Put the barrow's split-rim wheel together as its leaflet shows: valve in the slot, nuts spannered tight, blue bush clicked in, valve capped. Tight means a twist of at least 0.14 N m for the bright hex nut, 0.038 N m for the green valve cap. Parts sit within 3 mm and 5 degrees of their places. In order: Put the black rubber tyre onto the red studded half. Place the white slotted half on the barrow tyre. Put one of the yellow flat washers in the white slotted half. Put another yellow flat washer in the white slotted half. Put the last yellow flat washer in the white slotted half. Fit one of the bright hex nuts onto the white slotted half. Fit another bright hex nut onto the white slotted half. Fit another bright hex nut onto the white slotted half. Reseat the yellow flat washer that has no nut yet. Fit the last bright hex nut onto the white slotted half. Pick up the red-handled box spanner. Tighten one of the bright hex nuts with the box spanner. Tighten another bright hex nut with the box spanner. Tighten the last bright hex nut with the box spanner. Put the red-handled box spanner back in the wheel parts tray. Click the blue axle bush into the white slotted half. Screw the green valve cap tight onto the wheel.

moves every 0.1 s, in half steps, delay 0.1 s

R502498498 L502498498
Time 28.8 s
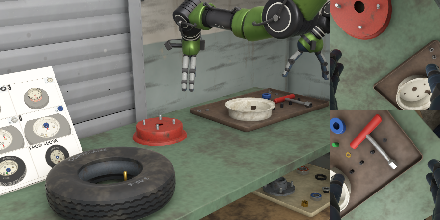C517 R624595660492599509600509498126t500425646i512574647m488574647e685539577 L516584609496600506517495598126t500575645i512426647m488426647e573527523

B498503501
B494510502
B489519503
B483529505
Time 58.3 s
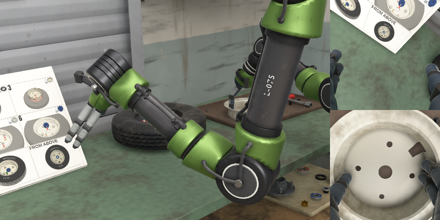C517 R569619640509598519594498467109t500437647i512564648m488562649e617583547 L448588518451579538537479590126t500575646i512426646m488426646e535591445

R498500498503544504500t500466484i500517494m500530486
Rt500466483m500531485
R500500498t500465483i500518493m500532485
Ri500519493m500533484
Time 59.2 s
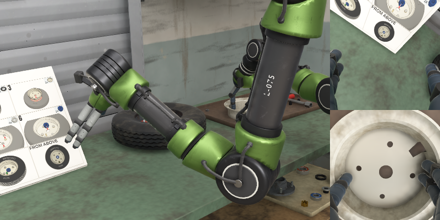C517 R569619641513598516580499440106t500439647i512564647m488560648e615583547 L448588518451579538537479590126t500575646i512426646m488426646e535591445

R504500497502494502500t500541497i500467501m500469500
R504500497502464502500t500536495i500471499m500471499
R505502495504428501500t500483498i500510498m500511498
R505502495502400502500m500521498
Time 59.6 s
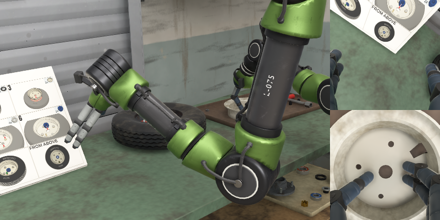C517 R569619640511598518585500448039t500476645i512533648m488532648e616584546 L448588518451579538537479590126t500575646i512426646m488426646e535591445

R503500495502404502500i500522498m500526498
R502500498503434504500m500518497
Rm500508498
R502498500500488502500m500504499
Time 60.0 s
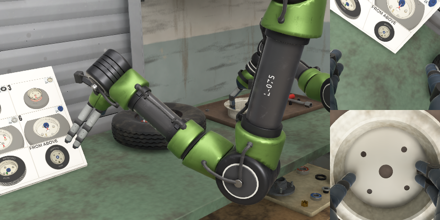C517 R569619640501597522600501492095t500444646i512555647m488556647e618584548 L448588518451579538537479590126t500575646i512426646m488426646e535591445

hold
Rm500501500
hold
R502498498500498500500m500501500
R502498498498490498500
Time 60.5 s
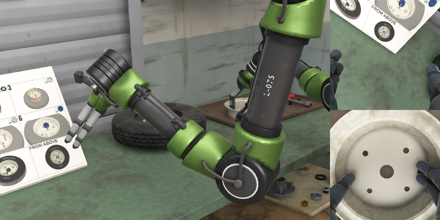C517 R569619640500597522600501494096t500443646i512556646m488557646e619583548 L448588518451579538537479590126t500575646i512426646m488426646e535591445

R504498497498474498500
R506498499498444498500m500501500
R506498499498414498500
R506498499500394500500m500501500
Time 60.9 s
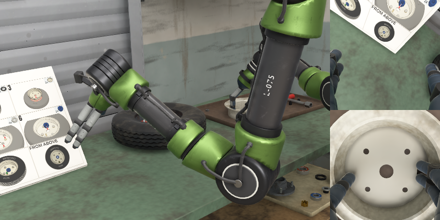C517 R569619640499598521600500507096t500443646i512556646m488557646e619583550 L448588518451579538537479590126t500575646i512426646m488426646e535591445

R505496497500396500500
R504496497498426502500
R502496498498460502500m500501500
Rm500499500
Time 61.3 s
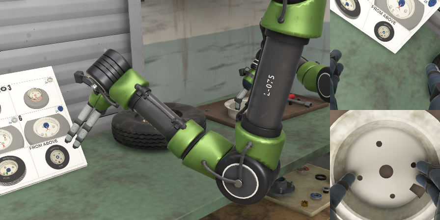C517 R569619640488598518583499556096t500443646i512556646m488557647e618578558 L448588518451579538537479590126t500575646i512426646m488426646e535591445

hold
R502498498500498500500
hold
hold
R500498498t500498500i500502500m500501500
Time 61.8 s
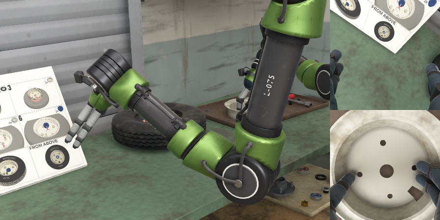C517 R570619639487598516578500562096t500443646i512556646m488556647e618577560 L448588518451579538537479590126t500575646i512426646m488426646e535591445

Rt500489500i500510500m500510500
Rt500488500i500512500m500512500
Rt500489499
Rt500489498m500511498
Rt500488497m500511498
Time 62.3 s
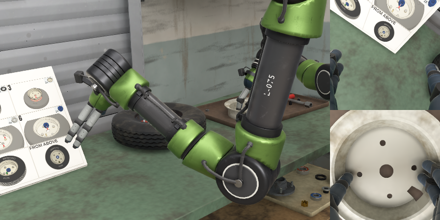C517 R570619639487598516578500562107t500439648i512565647m488561649e618577560 L448588518451579538537479590126t500575646i512426646m488426646e535591445

Rt500486496i500504499m500512496
Rt500485495m500513496
Rt500483495i500505499m500514495
Rt500482494m500516495
Rt500480493i500506498m500517494
Rt500479492m500518493
Rt500477492i500507498m500519493
R500496498t500476491m500520492
R500490498t500475490i500508498m500521492
R500478498t500474489i500508497m500522491
R500466498t500472488i500509497m500523490
R497446496500502500500t500471487i500510496m500525489
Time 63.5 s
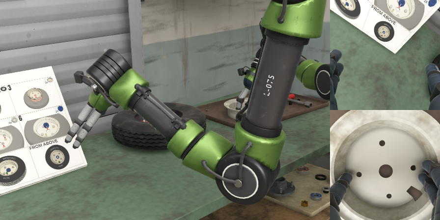C517 R569618639487598516578500562108t500438648i512565648m488561649e618577560 L448588518451579538537479590126t500575646i512426646m488426646e535591445

R490430492500506500500t500471487i500511496m500526489
R465416479500516500500t500470486m500528487
R433410461500524498500t500469486i500513496m500530487
R401412445498532498500t500468485i500514495m500532486
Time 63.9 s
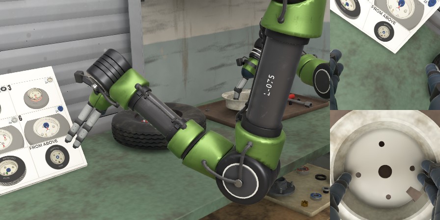C517 R566608638488598517581500558108t500437647i512564648m488559649e617576560 L448588518451579538537479590126t500575646i512426646m488426646e535591445

R377422432498536498500t500467484i500515494m500534485
R364434424498538500500t500466483m500535484
R357446420500538500500i500516494m500536483
R354454418500538502500i500517493m500537482
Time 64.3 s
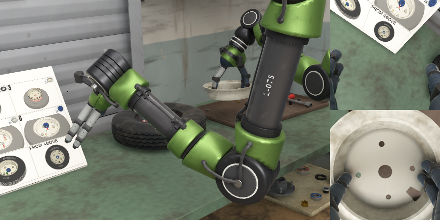C517 R547597628493598518591499541108t500437647i512564648m488560649e609576557 L448588518451579538537479591126t500575646i512426646m488426646e535591445

R352462418500538502500i500518493m500538481
R352468416500538502500t500465483i500518493m500539481
R350474417502538502500i500519493m500539480
R350482417502538502500t500464482m500540479
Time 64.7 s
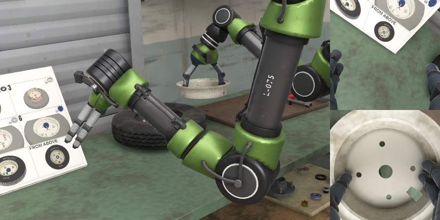C517 R524592615497598518598499520109t500438647i512565647m488562649e598575552 L448588518451579538537479591126t500575646i512426646m488426646e535591445

R352488416502538502500t500463482i500520493m500540478
R359496421502536502500i500520492m500541477
R370504427504534501500
R398516442504528501500i500520492
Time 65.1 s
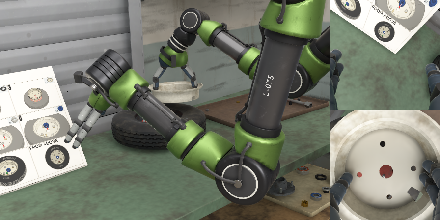C517 R500591603501598519600499499109t500438648i512566647m488563649e585570547 L448588518451579538537479591126t500575646i512426646m488426646e535591445

R430524457503520504500t500462481i500521491
R463522477
R485512489i500521491
Ri500522491
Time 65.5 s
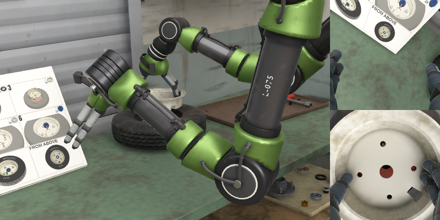C517 R488595596503598520599500488109t500439648i512566647m488563648e577566542 L448588518451579538537479590126t500575646i512426646m488426646e535591445

hold
Ri500522490
Ri500523490
R502498500504500499500m500541477
R504504499509498496500
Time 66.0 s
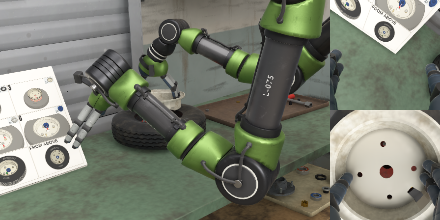C517 R488595596502598521599500488109t500439648i512566647m488564648e577566542 L448588518451579538537479590126t500575646i512426646m488426646e535591445

R504516499513496495500i500524490
R506528499
R505538497i500524489
R504540499m500539477
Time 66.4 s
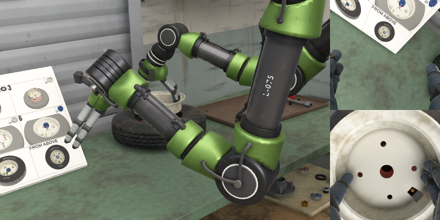C517 R488599596504596526599499489109t500439648i512567647m488565648e577567541 L448588518451579538537479590126t500575646i512426646m488426646e535591445

R504536499i500524489
R502524500
R502514500i500525489
R502504498
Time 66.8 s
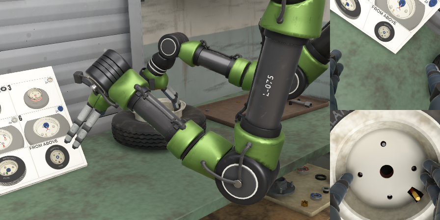C517 R488605596504596526599499489109t500439648i512566647m488564648e579569540 L448588518451579538537479590126t500575646i512426646m488426646e535591445

R502500498
R504498497i500526488
R505498497
R506496499
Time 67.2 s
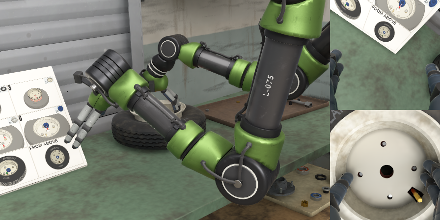C517 R488606596504596526599499489109t500439648i512567647m488564648e579569540 L448588518451579538537479590126t500575646i512426646m488426646e535591445

R506496501m500539478
R504498501i500527488
R502500500
R502504498i500527487
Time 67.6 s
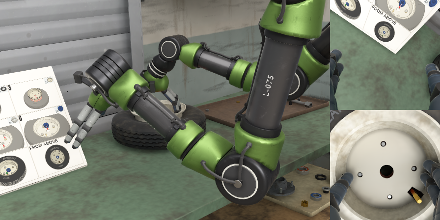C517 R488607596504596526599499489109t500439648i512567647m488565648e579569540 L448588518451579538537479590126t500575646i512426646m488426646e535591445

R502506498m500538478
Ri500527487
Ri500528487
hold
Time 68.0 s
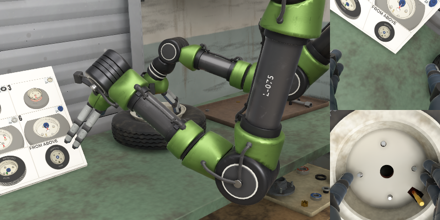C517 R488608596504596526599499489109t500439648i512567647m488564648e579569539 L448588518451579538537479590126t500575646i512426646m488426646e535591445

hold
R502502500t500485493i500506496m500513493
R502508500t500501497i500492499m500496498
R504508499t500504497i500490499m500493498
R504504497t500503500i500493502m500496500
Rt500522501i500482503m500481502
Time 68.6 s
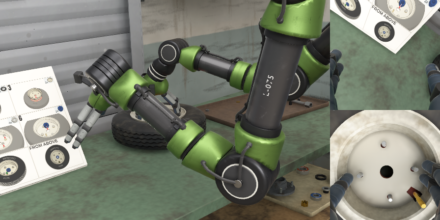C517 R488609596504596527599499489104t500440645i512562646m488561646e579569539 L448588518451579538537479590126t500575646i512426646m488426646e535591445

Rt500537497i500471501m500470500
R504488499t500537495i500470499m500471499
R508476500500498500500t500526496i500481497m500483498
R511458502500488502500t500481500i500517499m500519500
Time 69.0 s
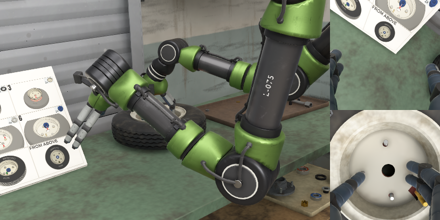C517 R487609596503596527599500490057t500462646i512536648m488535647e579569539 L448588518451579538537479590126t500575646i512426646m488426646e535591445

R511444502499470506500t500470501i500523500m500524500
R513444503501438514500t500472501
R518454507503408522500t500490499
R525466513512388528500
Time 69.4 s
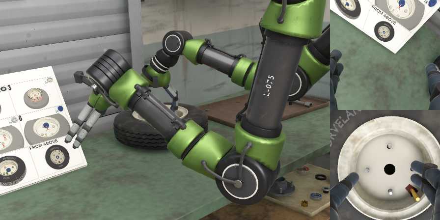C517 R489602596497596527600502503087t500446646i512550647m488551647e581570540 L448588518451579538537479590126t500575646i512426646m488426646e535591445

R528472515517386531500
R521480512516416525500
R511488506510452516500
R504494501504480507500
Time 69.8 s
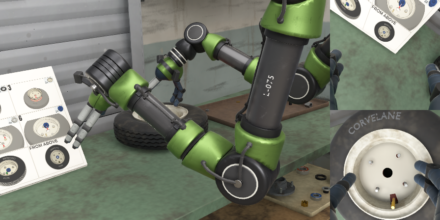C517 R492597598469592524581513558092t500445645i512553647m488554646e589574545 L448588518451579538537479590126t500575646i512426646m488426646e535591445

hold
hold
hold
R530488506504502497500t500492500i500509500m500508500
